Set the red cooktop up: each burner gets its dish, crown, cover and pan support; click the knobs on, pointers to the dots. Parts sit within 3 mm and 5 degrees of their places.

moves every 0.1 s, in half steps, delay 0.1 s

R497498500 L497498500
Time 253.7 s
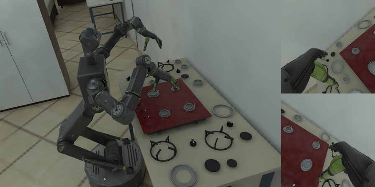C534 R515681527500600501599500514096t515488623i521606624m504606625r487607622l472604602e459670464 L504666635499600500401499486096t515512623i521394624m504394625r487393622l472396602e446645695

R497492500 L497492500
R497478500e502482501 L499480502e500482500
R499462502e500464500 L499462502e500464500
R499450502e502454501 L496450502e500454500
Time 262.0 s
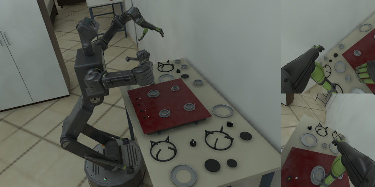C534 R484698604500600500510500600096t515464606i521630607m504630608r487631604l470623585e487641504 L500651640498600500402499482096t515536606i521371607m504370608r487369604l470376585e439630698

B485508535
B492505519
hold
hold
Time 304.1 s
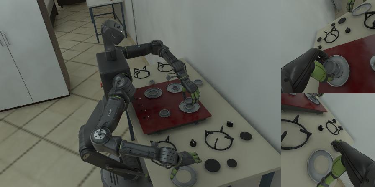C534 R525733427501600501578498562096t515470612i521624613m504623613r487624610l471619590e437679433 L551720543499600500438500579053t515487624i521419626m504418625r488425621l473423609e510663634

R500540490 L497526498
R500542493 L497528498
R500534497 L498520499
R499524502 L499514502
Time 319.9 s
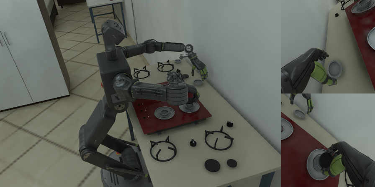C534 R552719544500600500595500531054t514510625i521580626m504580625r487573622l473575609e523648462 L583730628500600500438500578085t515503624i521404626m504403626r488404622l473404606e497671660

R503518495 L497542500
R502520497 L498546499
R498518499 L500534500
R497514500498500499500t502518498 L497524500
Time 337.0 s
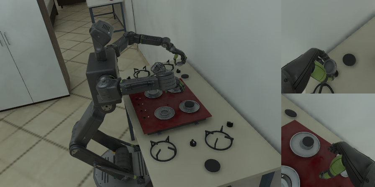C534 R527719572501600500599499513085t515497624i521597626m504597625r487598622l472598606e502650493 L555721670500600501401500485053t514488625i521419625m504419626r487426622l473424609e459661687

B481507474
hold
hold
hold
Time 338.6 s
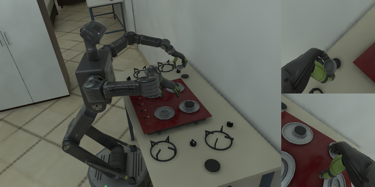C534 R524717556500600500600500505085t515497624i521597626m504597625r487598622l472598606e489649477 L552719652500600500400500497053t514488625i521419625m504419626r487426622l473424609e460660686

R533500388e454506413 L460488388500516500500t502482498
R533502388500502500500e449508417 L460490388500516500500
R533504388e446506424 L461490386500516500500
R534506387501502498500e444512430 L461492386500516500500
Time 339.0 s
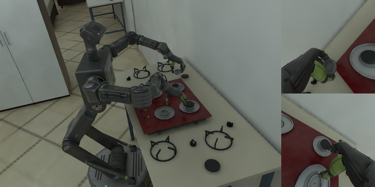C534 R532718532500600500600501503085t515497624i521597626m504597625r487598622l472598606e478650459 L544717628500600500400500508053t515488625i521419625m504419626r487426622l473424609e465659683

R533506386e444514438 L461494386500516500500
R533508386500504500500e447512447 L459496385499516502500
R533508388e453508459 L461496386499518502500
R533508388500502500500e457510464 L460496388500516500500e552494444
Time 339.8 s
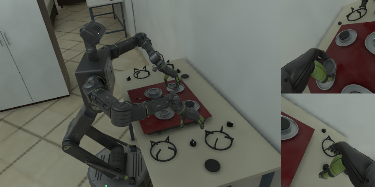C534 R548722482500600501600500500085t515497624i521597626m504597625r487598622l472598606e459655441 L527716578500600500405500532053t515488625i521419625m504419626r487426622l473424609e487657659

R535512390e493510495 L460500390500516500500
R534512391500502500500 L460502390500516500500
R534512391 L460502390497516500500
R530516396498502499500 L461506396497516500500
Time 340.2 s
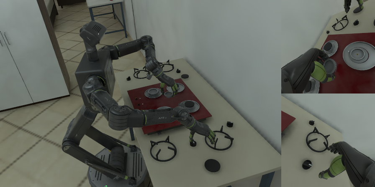C534 R555726458499600501600501498085t515497624i521597626m504597625r487598622l472598606e459658441 L519716554500600501410499543053t515488625i521419625m504419626r487426622l473424609e495659639

R529516405 L465506404498514499500e517506407
R523516423498502499500 L470510422500512500500
R517516446 L478512445500508500500
R507510473 L487508473498504499500
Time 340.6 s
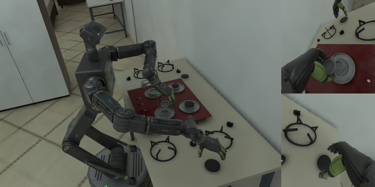C534 R561731439499600501600501497085t515497624i521597626m504597625r487598622l472598606e464663444 L512719534499600501415499552053t515488625i521419625m504419626r487426622l473424609e498660623

hold
L498498503
hold
hold
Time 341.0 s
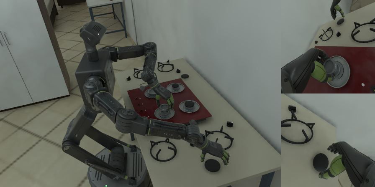C534 R562731437500600501600500497085t515497624i521597626m504597625r487598622l472598606e465664444 L511720532500600500415500553053t515488625i521419625m504419626r487426622l473424609e498661622

L499498502
hold
hold
hold
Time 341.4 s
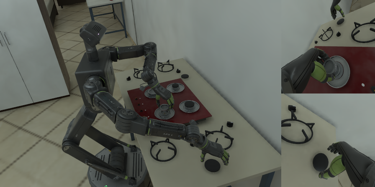C534 R562732437500600501600500497085t515497624i521597626m504597625r487598622l472598606e465664444 L511720532500600500415500553053t515488625i521419625m504419626r487426622l473424609e498661622

hold
R498496503 L498498503
R498494506 L498498506
hold
L499498504
hold
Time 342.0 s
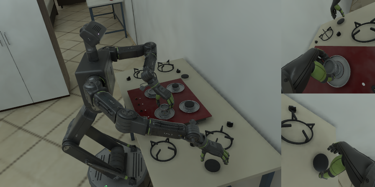C534 R562731437500600500600500497085t515497624i521597626m504597625r487598622l472598606e465664444 L511720532500600500415500553053t515488625i521419625m504419626r487426622l473424609e498661623

hold
hold
L496498502
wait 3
R498520503 L496510502
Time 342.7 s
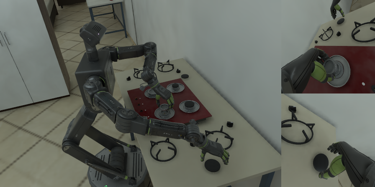C534 R562731437500600501600500497085t515497624i521597626m504597625r487598622l472598606e465664444 L511720532500600500415500553053t515488625i521419625m504419626r487426622l473424609e498661623

R499544504498500499500 L494524501500500503500
R499548504 L496526502
R500534503 L499520502
R498522503 L498516503
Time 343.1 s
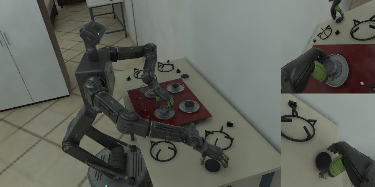C534 R562740437500600500600500497085t515497624i521597626m504597625r487598622l472598606e466669446 L511725532499600500415499553053t515488625i521419625m504419626r487426622l473424609e498665622

R496512502t500506500i500495500m500493500r500495500l500504498 L496512502
R496506502t500512500i500489500m500487500r500489500l500500501
Rt500512500i500489500r500489500
Rt500504501i500501500m500498501r500494500l500495503
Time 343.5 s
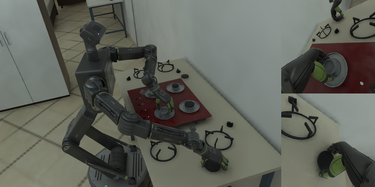C534 R562743437500600500600500497072t515502624i521589626m504589625r487590622l472600605e467670446 L511727533499600500415499553053t515488625i521419625m504419626r487426622l473424609e498666622

R498500503t500506501i499501500l500491504
Rt500513500i499497500m501500500
Rt500518500i499493501m501498500
Rm501497500
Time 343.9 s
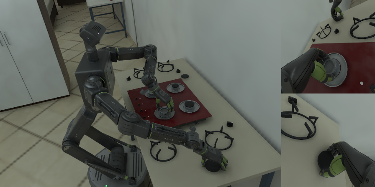C534 R562743437500600500600500497071t515504625i521590626m504590625r487587622l472590609e467670447 L511727533499600500415499553053t515488625i521419625m504419626r487426622l473424609e498666622

Rt500517499i500491500m500493499r500498500l500498500
R498498503l500498500 L499500502
R497490505 L500504503
R494478508t501517500m500494500e496482495 L500508503t501486499i500508500m500506499
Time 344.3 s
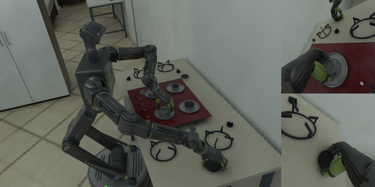C534 R562742437500600500600500497069t515505624i521590626m504590625r487585622l472587609e467669446 L511727532499600500415499553053t515488625i521419625m504419626r487426622l473424609e498666622

R487460525500496500500 Lt500495500i500503500m500502500
R478450548500492500500 L496498502t500501500i500499500m500499500r500499500l500499500
R468452573500488500500 L496488502t500502500i500496500m500496500r500497500l500496500
R459456591500486500500 L497476505t500504500i500495500m500494500r500495500l500494500e500484503
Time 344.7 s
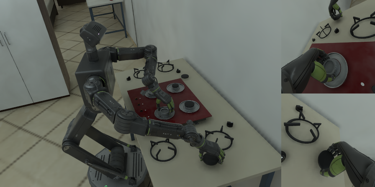C534 R559734447500600500600500502069t515506625i521590625m503590625r487585622l472587609e461662442 L511727532499600500415499553057t515490625i521418626m504418626r487424622l473423610e498666622

R454462605500484500500 L505464521t500509500i500490500m500490500r500484500l500488499e500474517
R453466611500482500500 L515456540t500507500i500493500m500493500r500486500l500490499e499470539
R450472614502482501500e487494493 L526464567i500497500r500491500e492478566
R452470616502482501500e494484498 L535470589498500499500t500500499e485480590
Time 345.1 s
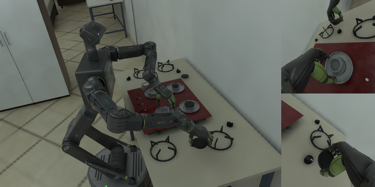C534 R549727469501600500599499515069t515506625i521590625m503590625r487585622l472587609e456657439 L514720540499600500415499553073t515497625i521409626m504409626r487409622l472411609e497660631

R450478614502482501500e503486502 L540484605l500499500e475488597
R453476614500482500500e510486507 L544488610m500501500e469488598
R451482613499482502500e517494510 L543496612
R451482613502482501500e522492513 L544494610l500499500
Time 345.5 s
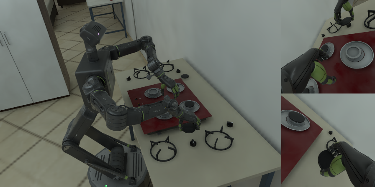C534 R539723494500600499596500528069t515506625i521590625m503590625r487585622l472587609e457655440 L524718564499600500415499553072t515497624i521410626m504410626r487409622l472410609e490658653

R449484613502480501500e529490518 L544498610501500498500
R450484612500480500500e537488527 L543502612l500498499
R452484616500482500500e546488533 L543502612
R450488614500482500500e553492543 L543504612
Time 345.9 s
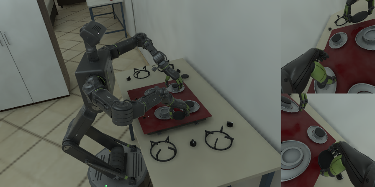C534 R528720518500600500591500541069t515506625i521590625m503590625r487585622l472587609e465653445 L534718587499600500415500553072t515497624i521410626m504410626r487409622l473410609e480658669

R451488613502482501500e553488546 L544504610
R451490613502482501500e558490556 L544508610
R453490611500482500500e561494566 L542508609
R450490612500480500500t502516499i499490500e559490572 L542508609
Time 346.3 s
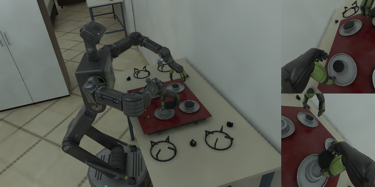C534 R518718543500600500585500553069t515506625i521590625m503590625r487585622l472587609e477650457 L544720611499600500415500553072t515497624i521410626m504410626r487409622l473411609e471659678

R450492612500480500500 L544510607
R453492611500482500500 L544512607
R453494611500482500500 L544514607
R452496608502482501500e543496602 L542518606501500498500
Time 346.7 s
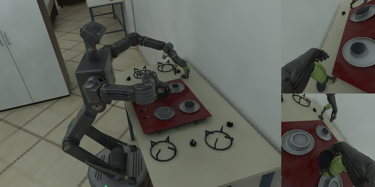C534 R508717567500600499576501564069t517506625i521590625m503590625r487585622l472587609e489650476 L554723635499600499415500553072t515497624i521410626m504410626r487409622l473411609e467663681

R453498604502482501500 L541522601
R457500597501484498500t499516499i500490500 L536524590
R464506578501488498500 L527528569
R473508555501490498500 L519528546501500498500
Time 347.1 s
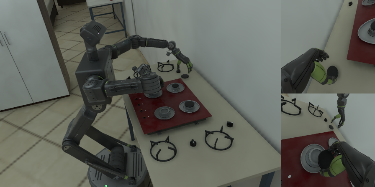C534 R498718590500600500568500573069t516505625i521590625m503590625r487585622l472587609e495650496 L563730656499600499415500552072t515497624i521410626m504410626r487409622l473411609e469668679

R486506527 L508516520
R493500507502498501500 L499502504
hold
hold
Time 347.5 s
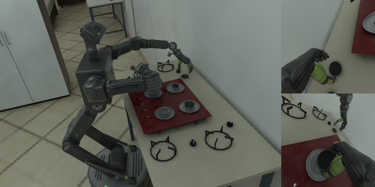C534 R497719592499600500567500575069t515505624i521590625m503590625r487585622l472587609e496652499 L563732658500600500415500553072t515497624i521410626m504410626r487409622l473411609e470670678

R500498497
L498498499
hold
hold
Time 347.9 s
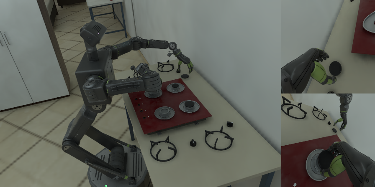C534 R497719592499600500567500575069t515505624i521590625m503590625r487585622l472587609e496652499 L563732658500600500415500552072t515497624i521410626m504410626r487409622l473411609e470670678

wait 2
R498498496 L498496496
R497498493 L497494493
hold
R498498496 L498496496
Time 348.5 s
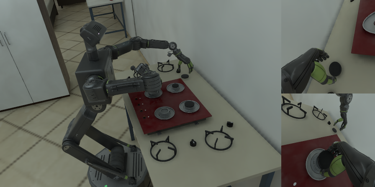C534 R497719592499600500567500575069t515505624i521590625m503590625r487585622l472587609e496652499 L563731657500600500415500552072t515497624i521410626m504410626r487409622l473411609e470670678

hold
hold
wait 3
R494506501 L497522498
R492516501 L497544498e513516489
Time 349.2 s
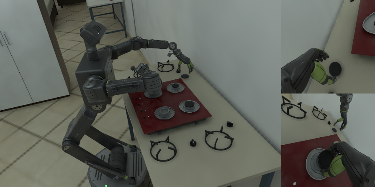C534 R497719592499600500567500575069t515505624i521590625m503590625r487585622l472587609e496652499 L563733657500600500415500552072t515497624i521410626m504410626r487409622l473411609e470671678

R493520500 L498546499
R497518498 L500534497500500500500
R500514497 L498524496
R497510498e500502507 L497514498t500492501i500504500m500506500r500505500l499504500
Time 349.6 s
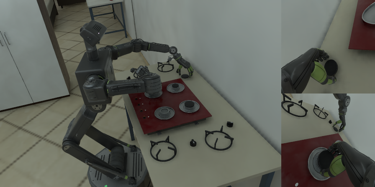C534 R496724592499600500567500575069t515505624i521590625m503590625r487585622l472587609e497655500 L563742657499600500415500553072t515497624i521410626m504410626r487409622l473411609e472674676

R497504498 L498504499t500486501i500510500m500512500r500511500l499510500
L498500499t500487500i500510499m500512499r500511500
R498496499501500498500 Lt500490500i500510500m500507500r500510500l500505498
Lt500499500i500499500m500500499r500503500l500499499
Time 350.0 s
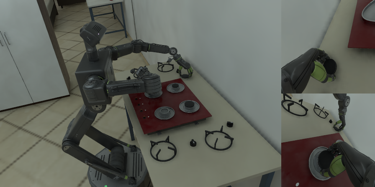C534 R496725592500600501567500575069t515505624i521590625m503590625r487585622l472587609e496655500 L563743657500600500415500553057t515490625i521418625m504419626r487421622l472421609e472675676

L497498498t500491499i500501500m500502499
Lt501484498i500505499m500503499
Lt501483498i500507499m500505499
Lt501482498i500510499m500508499r500503500l500503500
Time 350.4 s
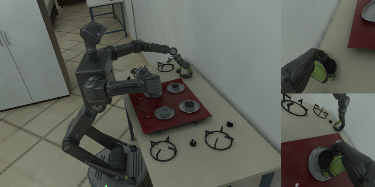C534 R496725592500600501567500575069t515505624i521590625m503590625r487585622l472587609e497655500 L563743657500600500415500553055t515488624i521417625m504417625r487422622l472420609e472675676

Li499511499m500509499
R500500497
R500504497t500512500i500493500m501495499
Rt500504500i500498500m500498500
Rt500499500i500501500m500501500r500501500l500501500
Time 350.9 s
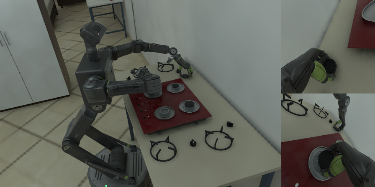C534 R496726592500600501567499575071t515504624i521590625m504590625r487585622l472587609e497656500 L563743657500600500415500553055t515488624i521418625m504418625r487424622l472423609e472675676

Rt500497500i500503500m500503500r500504500l500503500
Rt500495500i500505500m500505500r500506500l500505499
R498498499t500491500i500509500m500509500r500512500l500510496
Rt500493500i500506500m500506500
Ri500502500
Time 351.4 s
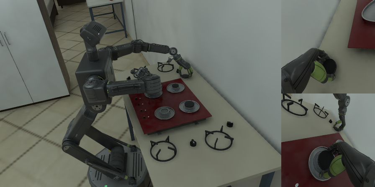C534 R496725592500600501567500575088t515495624i521599625m504599625r487597622l472595607e497656500 L563743657500600500415500553055t515488624i521418625m504418625r487424622l472423609e472675676

R498496499 L498496499
R497486498t500501500 L497488498
R499476494500502500500 L496474495
R511468478500508500500 L491454481
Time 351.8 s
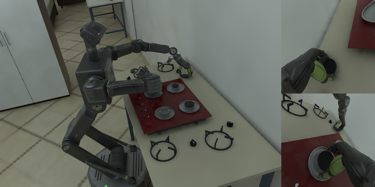C534 R497723592500600501567500574088t515495624i521598625m504599625r487598622l473596606e496654499 L563741657500600500415500553055t515488625i521418625m504418625r487424622l472423609e471674677

R526464457500514500500 L484440464
R543470433500524500500 L474436440e486460517
R555478416500532500500 L467440420e491458513
R563486405500534500500 L458446404
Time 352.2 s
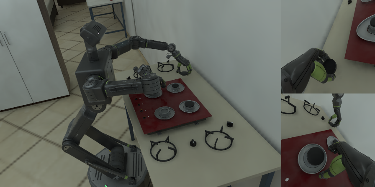C534 R506717579500600500579500562088t515496624i521598625m504599625r487598622l473596606e494650488 L559729645500600500415500553055t515488625i521418625m504418625r487424622l472423609e468665680

R567492400500536500500e474492430 L454456396t500482498
R568492398498538499500 L455460391
R568494398498538499500 L453466390
R568496398500538500500 L451472389
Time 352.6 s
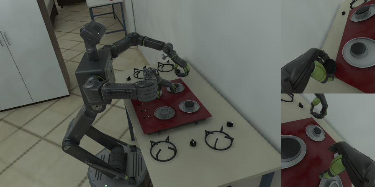C534 R521716557500600500593500538088t515496624i521598625m504599625r487598622l473596606e487649472 L549721623500600500415500553055t515488625i521418625m504418625r487424622l472423609e468660680

R566498397500538500500e472502450 L453476387e529482474
R566498397498538499500e473500459 L453478387500500500500e538480468
R568498398500536497500e475504463 L451482386
R568500401501536498500e479506470 L453484387
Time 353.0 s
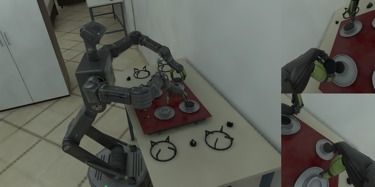C534 R536716535500600500599500511088t515496624i521598625m504599625r487598622l473596606e481650462 L539716598500600500415500553055t515488625i521418625m504418625r487424622l472423609e475657674

R568502401500538500500e485504480 L453484387
R568502398498538499500 L453488387
R568502398498538499500 L451490389
R567504400498538499500 L450492388
